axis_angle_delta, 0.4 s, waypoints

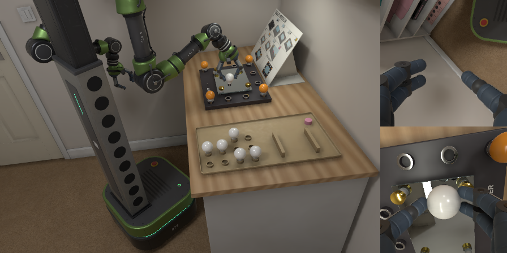R 452 -304 926, 0 -1 -100, -75 66 0, 37, tips 0 -28 145, 12 26 147, -12 27 147. L 164 220 842, 39 0 -92, -92 0 -39, 46, tips 0 32 145, 12 -31 147, -12 -30 147. Base. Camera -439 -1171 1594, 46 65 -61, 75 -65 -12

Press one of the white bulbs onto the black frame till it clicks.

right position: 10.4 15.0 0.0; rotation: 0.02 -0.01 1.00 21.5; gripper: 2.2; thumb: 0.0 0.5 -0.1; index: 0.0 -0.4 -0.1; middle: 0.0 -0.4 -0.1
left position: 0.0 0.0 0.0; gripper: 4.6; thumb: 0.0 0.1 0.0; index: 0.0 0.0 0.0; middle: 0.0 0.0 0.0
base: 0.0 0.0 0.0
